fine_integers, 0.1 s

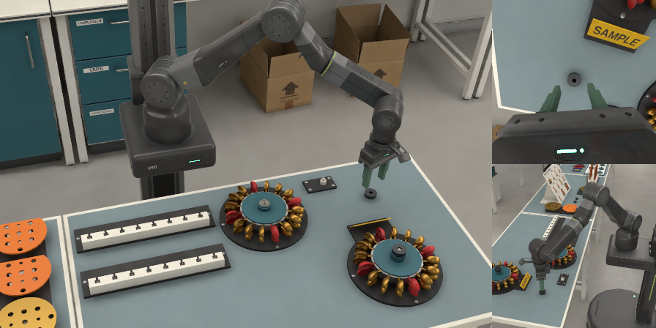R 459 513 58, 0 0 -100, 36 -93 0, 52. Base. Camera 1700 -256 1313, -72 23 -65, 27 96 3
45874,51308,5809,30867,5695,-58,5201,0,0,0

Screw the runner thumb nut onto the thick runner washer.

45877,51288,5584,30882,5659,-52,5201,0,1,-1
